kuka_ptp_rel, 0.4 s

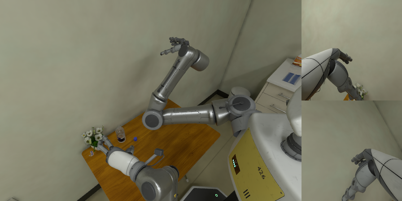R joints 72 13 42 137 -52 -91 36, 409 -572 676, 84 -48 -25, -43 -88 20, 104, tips 9 -10 133, 25 112 135, 7 113 135, -11 113 131. L joints 42 14 -36 127 7 -69 82, 604 -84 476, 30 -80 -52, -91 -7 -41, 104, tips 9 10 133, 26 -112 135, 6 -113 135, -11 -43 72. Torso joints 748. Camera 456 247 1017, 4 -74 -67, -100 -5 0

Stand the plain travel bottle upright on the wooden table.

R: PTP_REL {A1 -0.06, A2 -0.05, A3 0.01, A4 0.11, A5 0.02, A6 0.00, A7 -0.02}
L: PTP_REL {A1 2.14, A2 2.21, A3 -16.56, A4 -17.22, A5 21.88, A6 27.94, A7 -6.21}
